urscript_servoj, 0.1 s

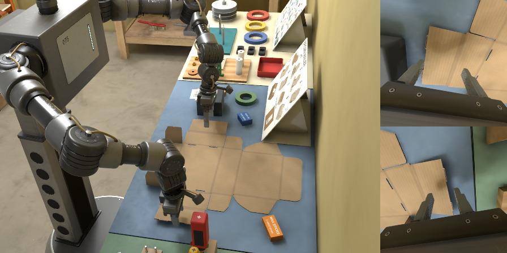R joints 79 33 -108 80 -60 2 -49, 552 -267 47, -2 14 -99, 10 -98 -14, 46. L joints 78 39 -109 96 -58 -8 -29, 498 258 46, 2 -14 -99, 10 -98 14, 84. Torso joints 817. Base. Camera 939 -1105 1103, -29 74 -61, 95 32 -6
servoj([1.3874, 0.5765, -1.8930, 1.3877, -1.0390, 0.0332, -0.8570]) # right
rq_move(148) # right
servoj([1.3697, 0.6751, -1.8971, 1.6704, -1.0042, -0.1326, -0.5135]) # left
rq_move(59) # left
set_torso([0.817])
set_base([0.000, 0.000, 0.0000])

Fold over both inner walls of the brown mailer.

servoj([1.3881, 0.5648, -1.8867, 1.4023, -1.0472, 0.0184, -0.8297]) # right
rq_move(73) # right
servoj([1.3772, 0.6823, -1.8969, 1.6680, -1.0105, -0.1244, -0.5222]) # left
set_base([0.000, 0.000, 0.0002])
